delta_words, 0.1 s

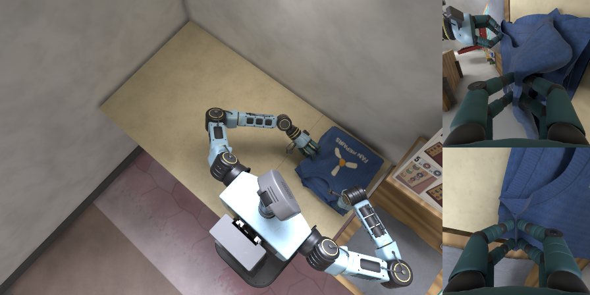R 395 1625 293, 3 100 6, 42 -7 91, 0, tips 19 -8 129, 19 7 129, -19 8 129, -19 -8 129. L 290 1585 503, 67 46 -58, -35 89 30, 0, tips 19 10 128, 19 -6 126, -19 -8 127, -19 8 127. Base. Camera 1700, -9 94 33, 100 9 0

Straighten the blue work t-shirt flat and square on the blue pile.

R left 5 up 2 near 4t500527482i500462469m500461467r500538468 L left 7 down 1 near 2 tipaway 0 close 1t500477486i500532476m500534473r500466474 B500500500
